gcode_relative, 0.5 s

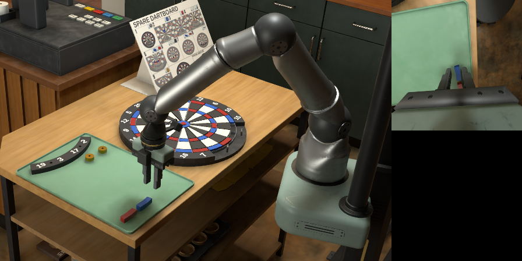R 479 219 71, -1 0 -100, -92 39 1, 25. Base. Camera 75 1518 1029, 19 -84 -50, -96 -26 7

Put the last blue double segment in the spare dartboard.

G91 G1 X9.7 Y27.7 Z-28.5 A-0.2 B0.0 C2.3 S25.3
